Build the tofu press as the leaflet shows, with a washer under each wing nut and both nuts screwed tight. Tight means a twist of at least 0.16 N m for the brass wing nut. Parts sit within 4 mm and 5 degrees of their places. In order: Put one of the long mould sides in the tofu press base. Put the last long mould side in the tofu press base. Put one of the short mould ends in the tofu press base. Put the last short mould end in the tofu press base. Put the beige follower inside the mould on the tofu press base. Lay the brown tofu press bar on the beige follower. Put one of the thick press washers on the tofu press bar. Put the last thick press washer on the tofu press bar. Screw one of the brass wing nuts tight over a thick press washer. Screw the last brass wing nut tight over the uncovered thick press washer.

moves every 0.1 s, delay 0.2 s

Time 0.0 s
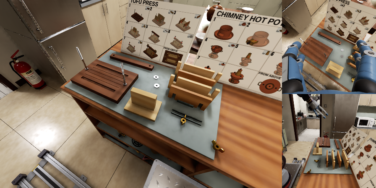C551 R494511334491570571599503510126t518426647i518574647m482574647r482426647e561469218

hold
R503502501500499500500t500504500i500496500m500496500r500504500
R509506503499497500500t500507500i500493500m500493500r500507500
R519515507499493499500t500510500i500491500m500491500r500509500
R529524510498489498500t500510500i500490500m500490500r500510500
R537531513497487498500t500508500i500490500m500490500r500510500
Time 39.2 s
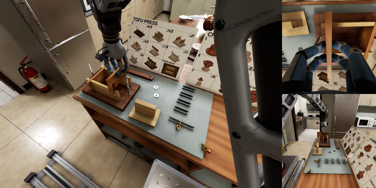C551 R475592355500600500411500545006t519489646i518511646m482511646r482489646e520491282

hold
R501502501500500501500
R502506501500499502500
R502509501
R500511500
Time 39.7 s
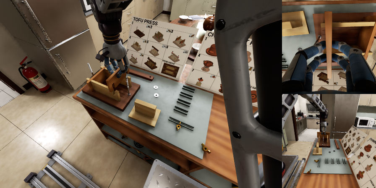C551 R475593356499600500411499545006t519489646i518511646m482511646r482489646e520491282

R500515500
R500520500
R500526500
R500529500
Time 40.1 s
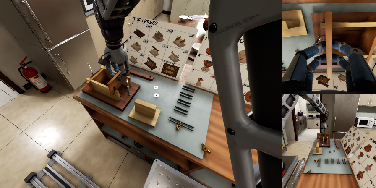C551 R475600356498600500411498545006t519489646i518511646m482511646r482489646e520493284

R500527500
R500524500
R500516499
R500510500
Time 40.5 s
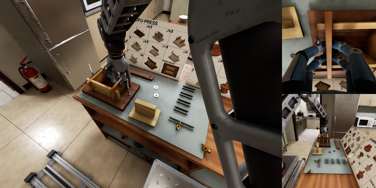C551 R475611356498600500411498545006t519489646i518511646m482511646r482489646e517496288

R500504500
hold
hold
hold
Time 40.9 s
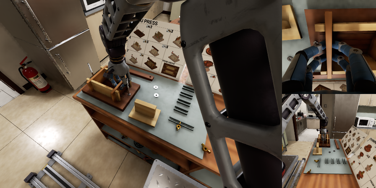C551 R475614356498600500411498545006t519489646i518511646m482511646r482489646e517498289

R500499500t500510496i500485494m500485494r500515494
Rt500501500i500499500m500499500r500501500
R500498500t500499500i500501500m500501500r500499500
R500497500
R500491500t500500499i500500499m500500499r500500499
R500483500t500499499i500500499m500500499r500500499
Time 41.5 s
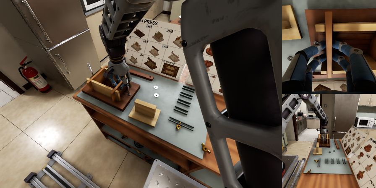C551 R475613356498600500411498545010t519487647i518513647m482513647r482487647e517497289

R500470501t500495499i500504499m500504499r500496499
R500460500t500493500i500507500m500507500r500493500
R501450499499502501500i500506500m500506500
R503449497499504501500t500498501i500503501r500497501
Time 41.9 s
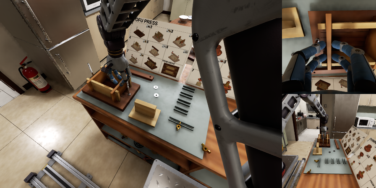C551 R475604356498600500411498545015t519484646i518515646m482515646r482485646e518495286

R507461493498509503500t500496500i500504500m500504500r500496500
R511478489498514505500t500495500i500505500m500505500r500495500
R514494487497517506500t500496500i500504500
R514502486497518506500
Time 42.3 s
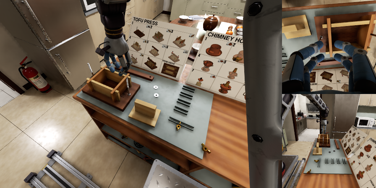C551 R477586354495600499415496553027t519478646i518521646m482521646r482479646e523488279

R514507486497519506500
R515507486498519507500
R515507486498518507500
R514507486497518506500
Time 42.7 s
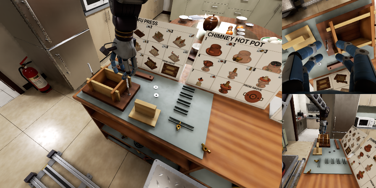C551 R483587348485599498432492573032t519476646i518524647m482524646r482476646e529483275

R514507486497518506500
R514507486497518506500
R515506486498518506500
R514507486498518506500
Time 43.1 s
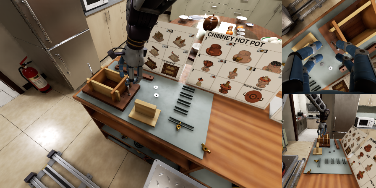C551 R489590343476597499454489588032t519476646i518524647m482524646r482476646e535480270

R514507485498519507500
R514507486497518507500
R515506486497518506500
R514507486497518506500
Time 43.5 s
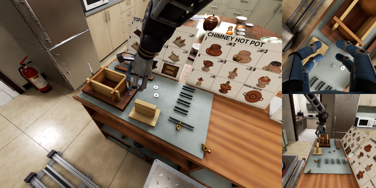C551 R495593336466594504483490598032t519476646i518524647m482524646r482476646e541476263

R514507485498518506500
R514507485498518506500
R514506485498518506500
R514507485497518506500
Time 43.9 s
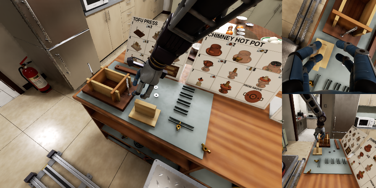C551 R501596331460591510510493599032t519476646i518524647m482524646r482476646e545474258

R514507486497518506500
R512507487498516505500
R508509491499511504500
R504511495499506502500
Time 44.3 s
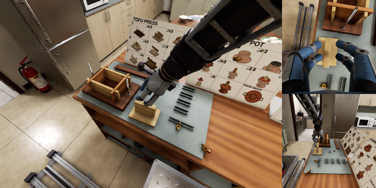C551 R506598326456588517532498595032t519476646i518524647m482524646r482476646e547473254

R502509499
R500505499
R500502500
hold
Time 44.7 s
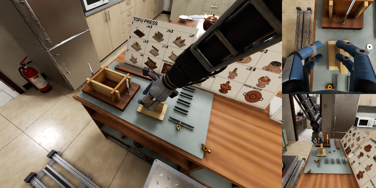C551 R507602324455587519540500592032t519476646i518524647m482524646r482476646e548473255

hold
R505498504
R511495509
R521493517500499500500
R526493521
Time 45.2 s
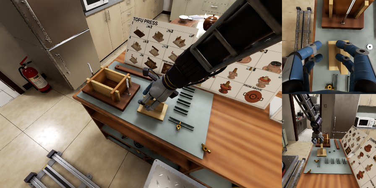C551 R509602325455587519540500592032t519476646i518524647m482524646r482476646e549473255

R521499517
R510506508
R503507502
R501504501
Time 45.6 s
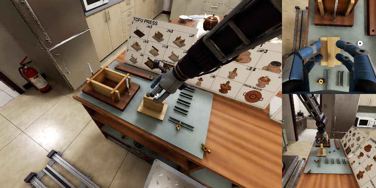C551 R517600332455587519539500592032t519476646i518524647m482524646r482476646e551474259

hold
hold
hold
R499507499
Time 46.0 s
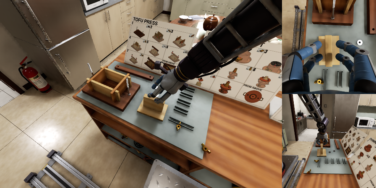C551 R518602332455587519539500592032t519476646i518524647m482524646r482476646e551474260

R499515498
R500522498
R500525499
R500524500
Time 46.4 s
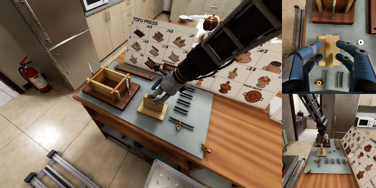C551 R517605332455587519539500592032t519476646i518524647m482524646r482476646e551475262

R500519500t500501500i500498500m500499500r500501500
R500511500t500504500i500495500m500496500r500504500
R500505500
Rt500504500i500495500m500496500r500504500
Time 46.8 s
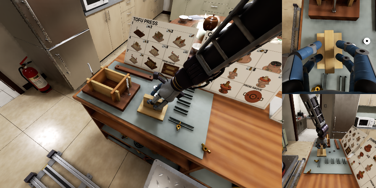C551 R517614332455587519539500592032t519476646i518524647m482524646r482476646e550479271

Rt500504500i500495500m500496500r500504500
Rt500504500i500495500m500496500r500504500
Rt500504500i500500499m500496500r500504500
Rt500499500i500501499m500501500r500504500
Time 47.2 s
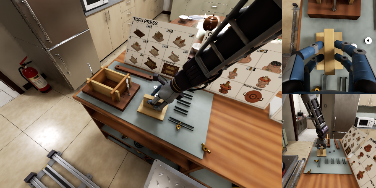C551 R517615332455587519539500592021t519481646i518519647m482520646r482480646e550479272

Rt500503499i500493498m500495499r500505499
R500499500t500512495i500480493m500482493r500516493
R500493500t500520491i500470486m500471486r500527486
R500484500t500522489i500468483m500469483r500531483
R500470500i500469484m500470485
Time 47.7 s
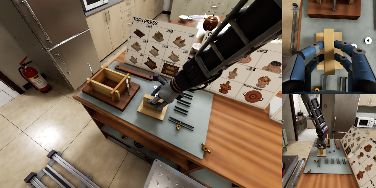C551 R517615332455587519539500592017t519483646i518517646m482517646r482484646e550479272

R500458500r500530484
R500449500t500521490
R500446501
R500444501
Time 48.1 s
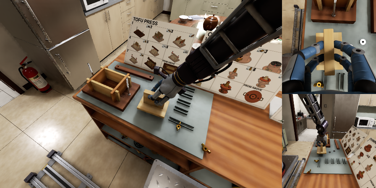C551 R517604332455587519539500592016t519484646i518516646m482516646r482484646e551475262

R500444501
R499446502500501500500
R496451504500502500500
R492467507500504500500
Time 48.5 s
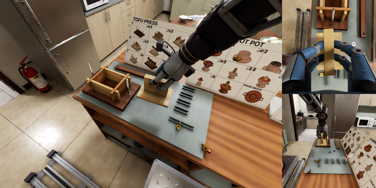C551 R517578332455587519539500592015t519484646i518516646m482516646r482484646e552470241

R490485509500505500500
R493496507500504500500
hold
hold
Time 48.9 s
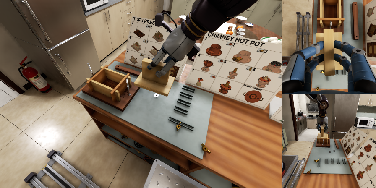C551 R515567334456587521544500590015t519484646i518516646m482516646r482484646e552469237

hold
B500503500
B500512500
R500500500 B500525500
B500539500
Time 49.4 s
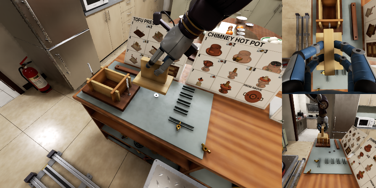C551 R514567335457587522545500589015t519484646i518516646m482516646r482484646e551469238

B500551500
B500559499
B500564499
B500566499
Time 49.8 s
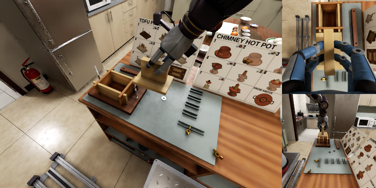C551 R514567335457587522545500589015t519484646i518516646m482516646r482484646e552469238

B500565500
B500561500
B500554500
B500544499
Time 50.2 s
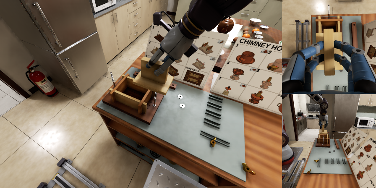C551 R514567335457587522545500589015t519484646i518516646m482516646r482484646e552469238

B500532499
Ri500468483r500529485 B500519500
hold
hold
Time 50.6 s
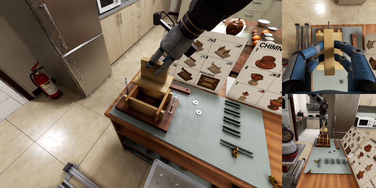C551 R514567335457587522545500589015t519484646i518516646m482516646r482484646e552469238

hold
hold
hold
R500505500
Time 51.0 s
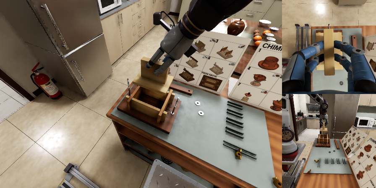C551 R514567335457587522545500589015t519484646i518516646m482516646r482484646e552469238

R500511500
R500522500
R499530500
R499536500
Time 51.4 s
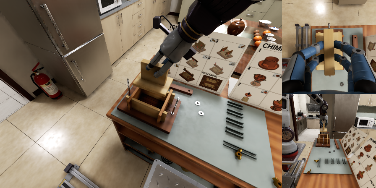C551 R514570335457587522545500589015t519484646i518516646m482516646r482484646e552469239

R499535499
R500526499
R500515500500500501500
R500507500
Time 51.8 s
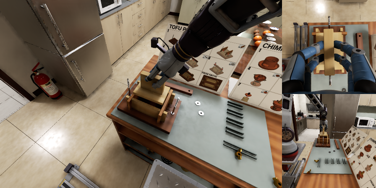C551 R513585335457587522545500589015t519484646i518516646m482516646r482484646e551471248

R500503500500500500500
R500500500
hold
hold
